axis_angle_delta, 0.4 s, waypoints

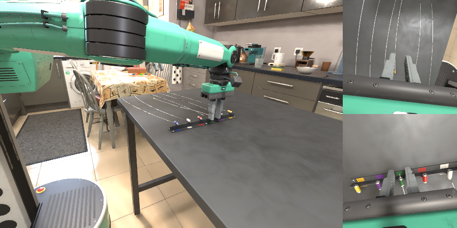R 714 -367 885, -1 0 -100, -99 -11 1, 22. L 612 -24 1017, 15 -49 -86, -96 -29 0, 20. Camera 340 -855 1124, 35 86 -37, 93 -37 2

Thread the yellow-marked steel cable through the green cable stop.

right position: 0.0 -0.1 0.0; rotation: -0.44 -0.89 -0.10 0.3; gripper: 0.0
left position: 0.0 0.0 0.0
